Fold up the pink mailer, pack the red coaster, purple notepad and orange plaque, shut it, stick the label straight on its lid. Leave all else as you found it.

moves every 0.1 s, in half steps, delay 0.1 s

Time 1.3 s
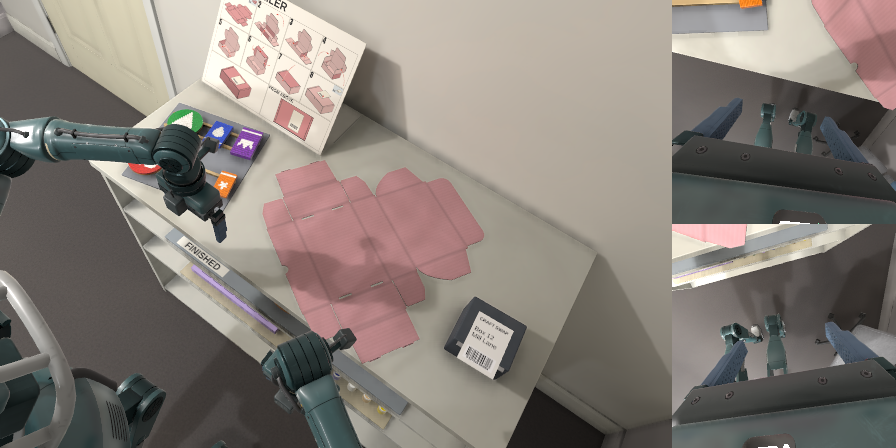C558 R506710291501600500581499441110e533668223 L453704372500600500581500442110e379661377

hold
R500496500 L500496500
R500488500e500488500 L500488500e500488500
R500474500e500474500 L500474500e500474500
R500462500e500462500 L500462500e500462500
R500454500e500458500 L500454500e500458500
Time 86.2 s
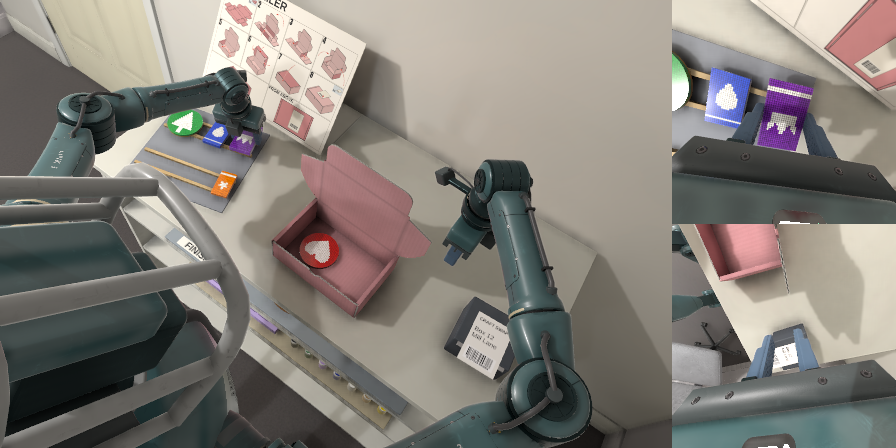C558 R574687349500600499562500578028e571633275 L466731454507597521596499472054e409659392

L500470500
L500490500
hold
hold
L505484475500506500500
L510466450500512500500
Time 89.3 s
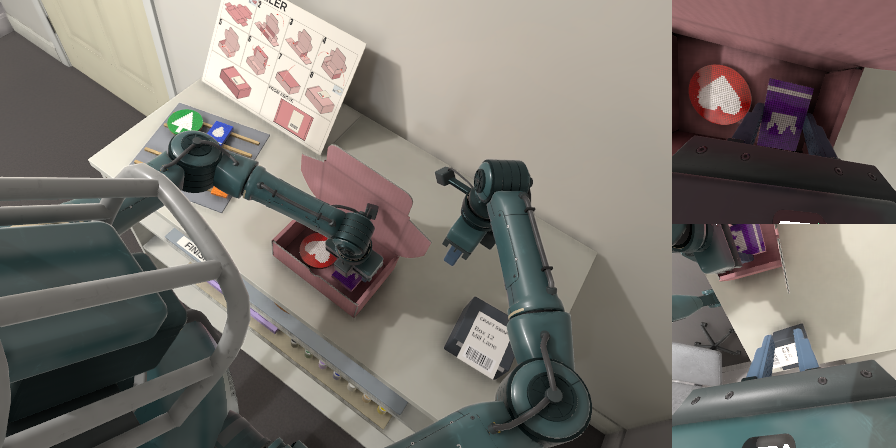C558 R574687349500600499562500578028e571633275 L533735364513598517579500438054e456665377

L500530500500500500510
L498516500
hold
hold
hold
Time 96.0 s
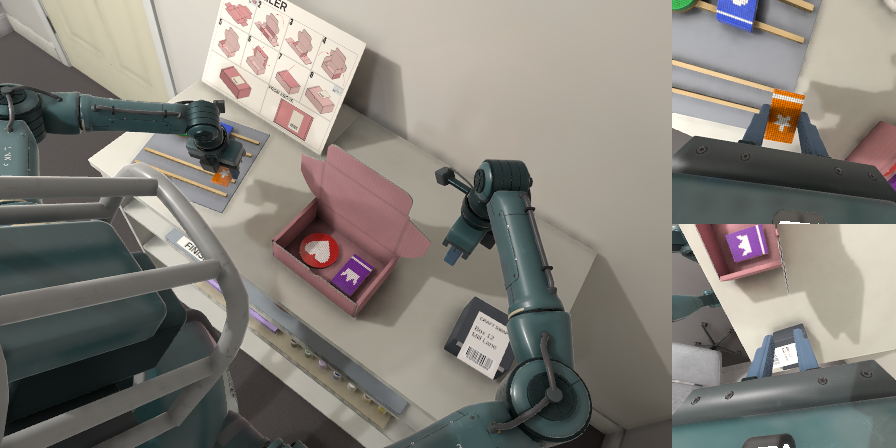C558 R574687349500600499562500578028e571633275 L460723418508598521595499468039e385653388

L582466445500520502500e561490519
L585482441500520500500e571492517
L585492439500520500500
L583498435500520500500
L582500433500520500500
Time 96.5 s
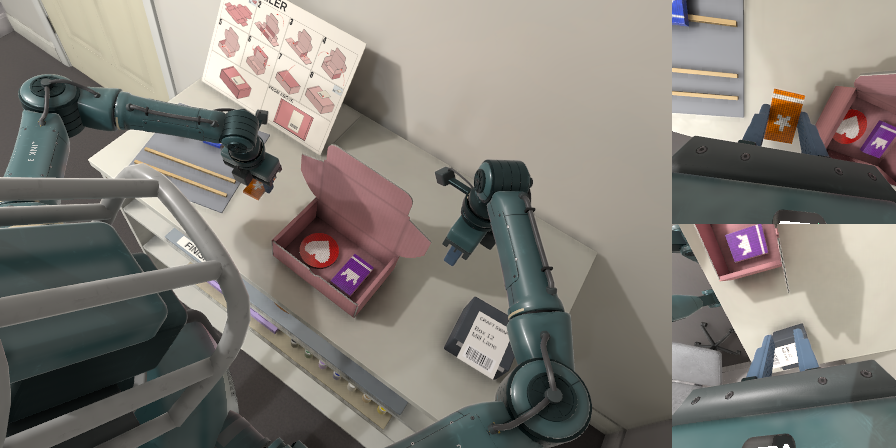C558 R574687349500600499562500578028e571634275 L484715402511598519586500449039e406652393

L582500431500520498500
L582502433500514498500e586504495
L583506437500508500500e590500491
L581516441
L574530450
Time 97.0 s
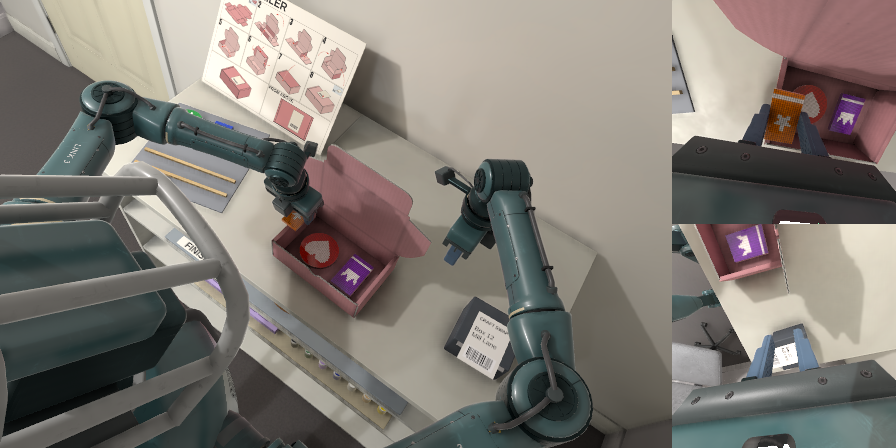C558 R574687349500600500562500578028e571633275 L505716386513598517579500439039e425653392

L547560470
L519586488
L504580498
L500556500e503524494
L498540502e503514496
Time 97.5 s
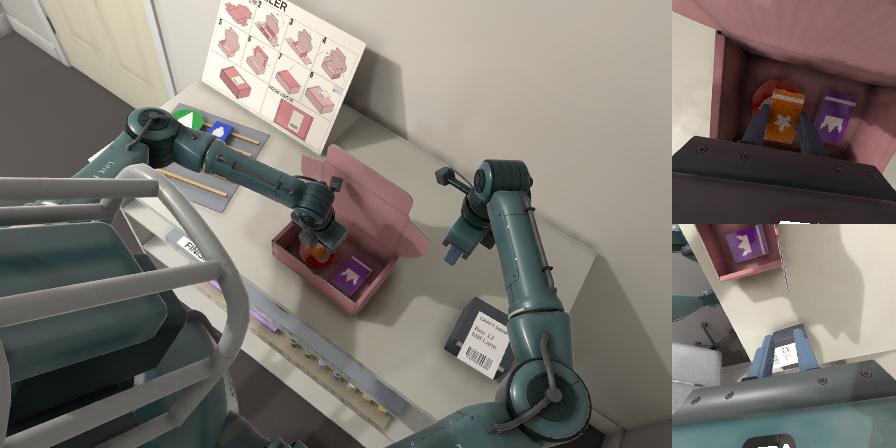C558 R574687349500600499562500578028e571634275 L516733378513598517579500438039e438663388

L500530502500500500510e501514496
L500516500e500506498
L500504500
hold
hold
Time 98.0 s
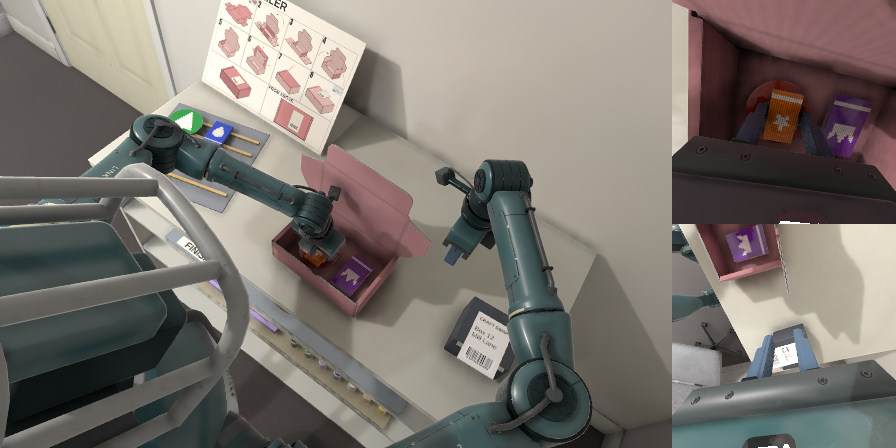C558 R574687349500600500562500578028e571633275 L516739378514598517579500438049e438665387

hold
L498470498
L496436499
L496406499500502500500
L492402499500506500479e484446514
L479416507500518504500
